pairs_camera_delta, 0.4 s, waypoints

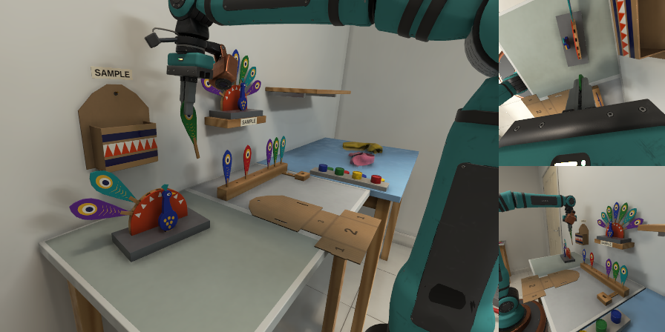R -147 -133 612, -12 96 25, -75 -25 61, 3. Camera 1150, 4 -96 -29

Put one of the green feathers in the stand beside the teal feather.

position x=-91 y=+23 z=-97 rotation rx=+2.2 ry=+3.7 rz=-3.4 grip=-3
